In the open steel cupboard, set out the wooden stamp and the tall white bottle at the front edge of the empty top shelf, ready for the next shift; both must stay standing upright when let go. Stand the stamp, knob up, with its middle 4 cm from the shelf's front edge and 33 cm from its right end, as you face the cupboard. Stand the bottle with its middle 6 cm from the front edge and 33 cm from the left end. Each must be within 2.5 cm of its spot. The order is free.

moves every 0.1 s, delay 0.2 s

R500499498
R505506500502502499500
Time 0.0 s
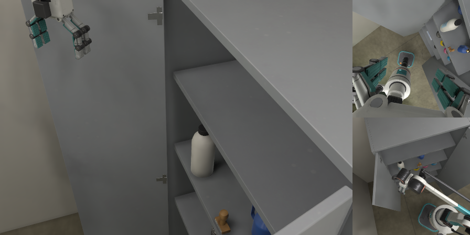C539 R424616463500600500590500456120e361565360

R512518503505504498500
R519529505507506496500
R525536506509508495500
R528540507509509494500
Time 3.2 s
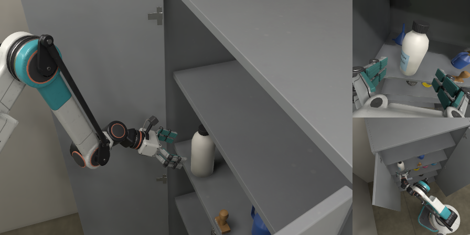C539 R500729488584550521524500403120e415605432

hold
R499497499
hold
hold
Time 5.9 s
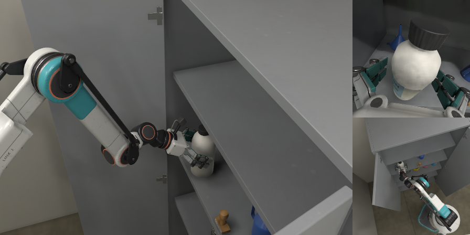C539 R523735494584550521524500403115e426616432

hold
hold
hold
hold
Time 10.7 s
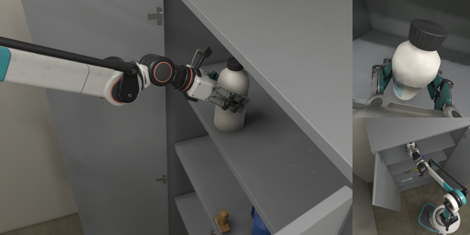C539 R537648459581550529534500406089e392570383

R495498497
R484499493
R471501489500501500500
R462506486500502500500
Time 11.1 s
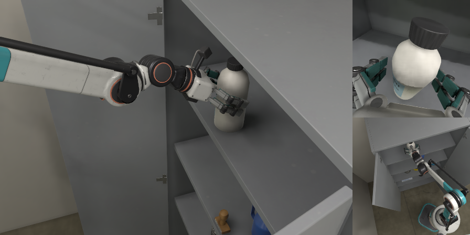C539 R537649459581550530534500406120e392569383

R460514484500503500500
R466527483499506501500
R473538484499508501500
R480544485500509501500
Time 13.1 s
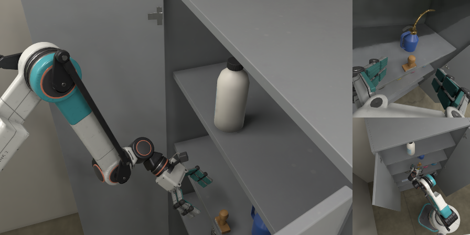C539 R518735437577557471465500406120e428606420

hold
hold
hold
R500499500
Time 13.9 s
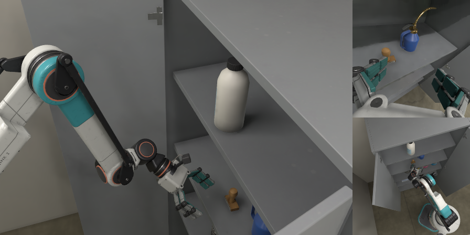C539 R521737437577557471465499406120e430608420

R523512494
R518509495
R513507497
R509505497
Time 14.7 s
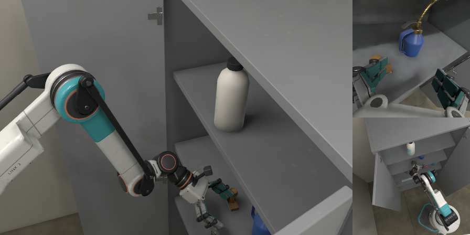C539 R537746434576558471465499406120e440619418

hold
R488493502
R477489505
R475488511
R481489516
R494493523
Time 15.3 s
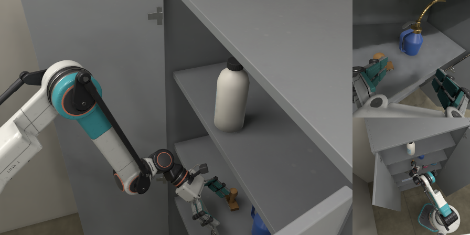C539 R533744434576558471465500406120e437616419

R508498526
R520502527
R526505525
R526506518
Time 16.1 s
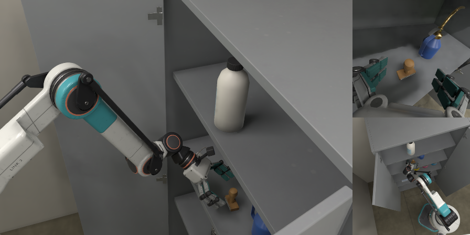C539 R541745454576558470464499407120e437623426

hold
hold
hold
R500499499500500500460
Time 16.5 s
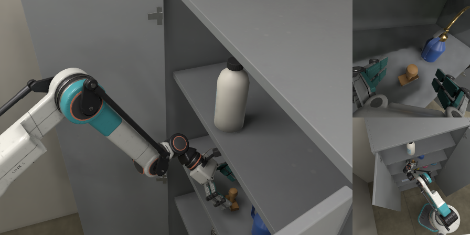C539 R545746454576558471464499407120e439626426

R501499498500500500460
R501499498500500500460
R499498499500500499460
R498498499500500499460
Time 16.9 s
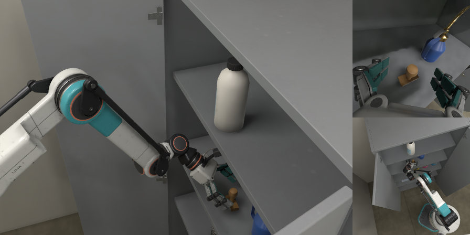C539 R545746453576558471465499406106e439626425

R498498499501500500460
R498498499501500500460
R498498499500500500483
R499498500
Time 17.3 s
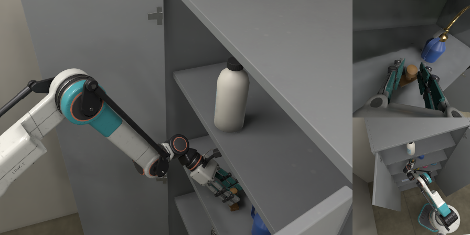C539 R546746453577557471465500406030e439626425

R499497500
R498494500
R498490499
R498487499
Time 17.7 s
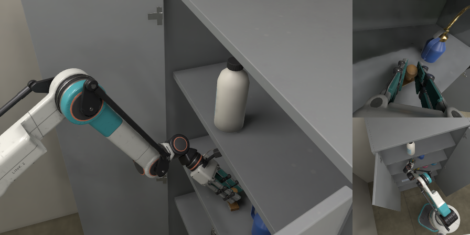C539 R546746453577557471465500406027e439626425

R498487499
R499491500
hold
hold
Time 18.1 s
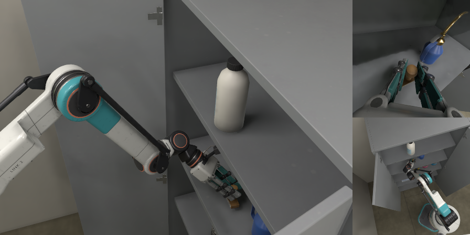C539 R545742453576558471465500406027e438622424

R498498499
hold
hold
hold
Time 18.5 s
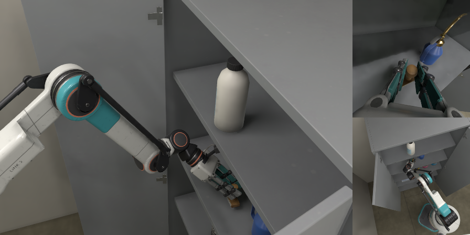C539 R546741453577557471465500406027e438622424

R498497500
hold
R498498499
hold
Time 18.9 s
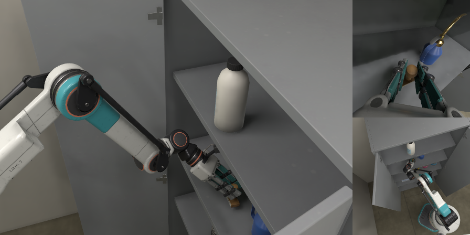C539 R545741453577557471465500406027e438622424

hold
R491488493
R484476487500498500500
R478467481500497500500
R475463478500497500500
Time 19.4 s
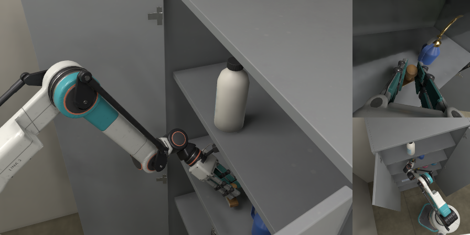C539 R543738451577557471465500406027e437620423

R474461478500497500500
R475461477500497500500
R476461477500497499500
R476460478500497499500
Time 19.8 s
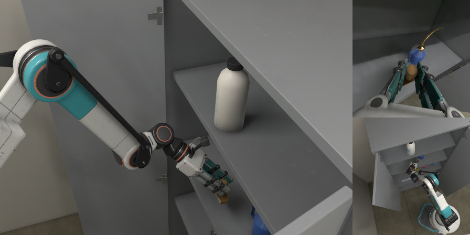C539 R534724443578558475470500405027e428602415

R476459478499497499500
R478458478499497499500
R480458479500497500500
R482457479500497500500
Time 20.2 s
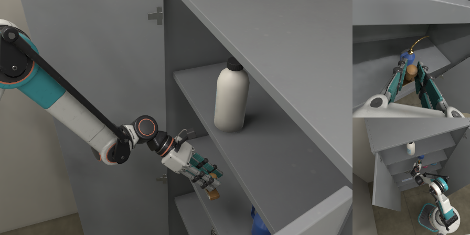C539 R523704432579558479475500403027e415586404

R484456479500497499500
R487454480500497499500
R492453481500497499500
R497452482500496499500
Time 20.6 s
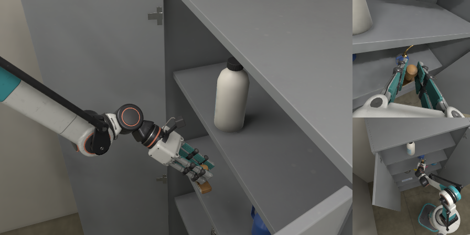C539 R515685423580558484480500402027e398573389

R503452483499496499500
R510453484499496498500
R521457487500496498500
R530464489500496499500
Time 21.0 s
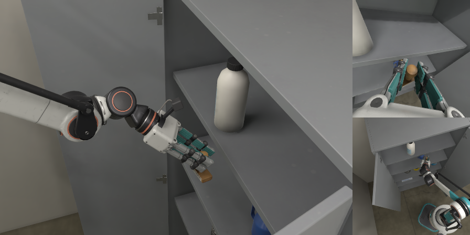C539 R515664416580558488486500401027e380566375

R540476492500496499500
R546488495500496499500
R545499498500496499500
R538506499500497499500
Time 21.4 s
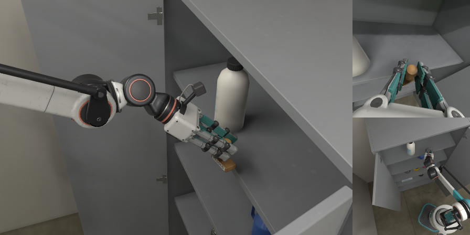C539 R530652411581558493492500400027e378566372

R525509499
R513511500
R504512500500499500500
R500510500
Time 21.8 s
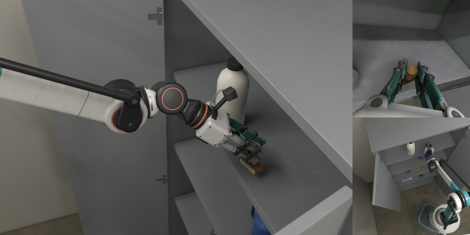C539 R545655411582557496495500400027e391568376

R499505499
hold
hold
R498498499500500500535
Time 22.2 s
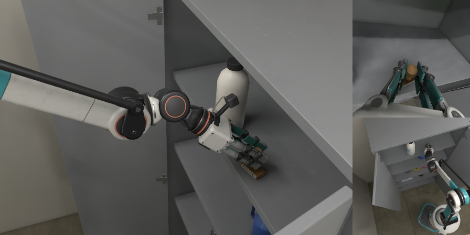C539 R546659412582557497496500400027e395570377

hold
hold
hold
hold
R496497500
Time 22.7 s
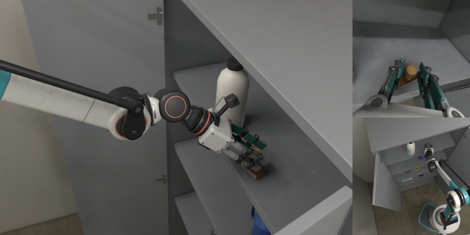C539 R546659411582558497496500400054e395570377

R487493500
R475489500
R464484501
R459481501
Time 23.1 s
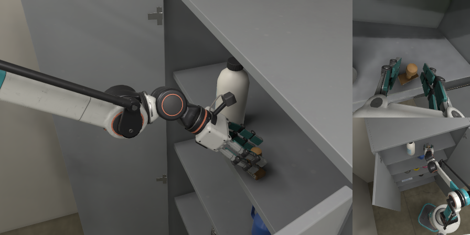C539 R543658412582558497496500400062e393569377

R461481500
R466483501
R472487501
R478490500
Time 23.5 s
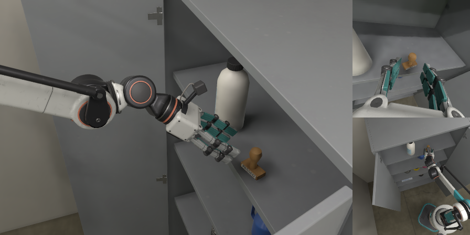C539 R528651412582558497496500400062e377565372

R488494500
R496497499
hold
hold
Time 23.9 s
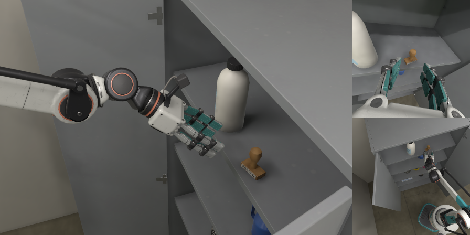C539 R518647413582558497496500400062e367565368

hold
hold
hold
hold
hold
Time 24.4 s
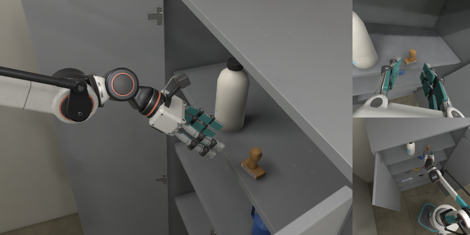C539 R519647413582558497496500400062e367565368

hold
hold
hold
hold
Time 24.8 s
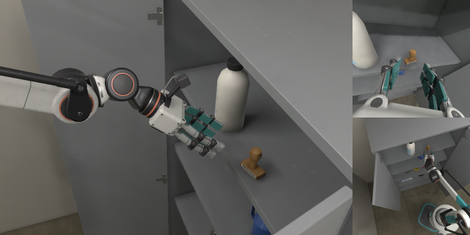C539 R519647413582558497496500400062e367565368

hold
hold
hold
hold
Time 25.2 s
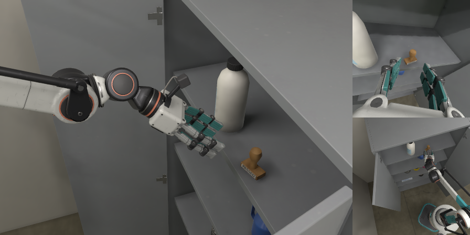C539 R518647413582558497496500400062e367565368

done
